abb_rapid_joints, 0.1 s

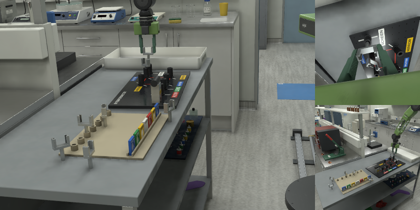R joints 20 53 100 0 27 87, 842 -278 117, 0 0 -100, -96 29 0, 47. Torso joints 849. Base. Camera 1026 1771 546, -10 -94 -32, -99 12 -6
MoveAbsJ [19.6,53.0,99.9,-0.1,27.0,87.3], vmax, fine, tool0;
g_MoveTo 47.2;
Set_torso [849.3];
Set_base [0.0,0.0,0.0];

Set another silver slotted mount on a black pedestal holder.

MoveAbsJ [19.6,53.7,100.0,-0.1,26.3,87.3], vmax, fine, tool0;
g_MoveTo 39.3;
Set_base [0.0,0.1,0.0];
